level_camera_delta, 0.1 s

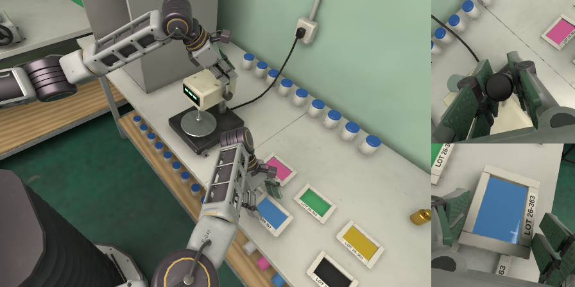R 192 722 326, 45 77 -46, -72 1 -69, 89. L 59 468 638, 58 79 20, 21 8 -97, 23. Camera 778, 4 79 61, 100 -5 0

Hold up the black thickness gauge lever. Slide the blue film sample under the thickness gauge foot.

R495482504497501497490 L500500499500500500490
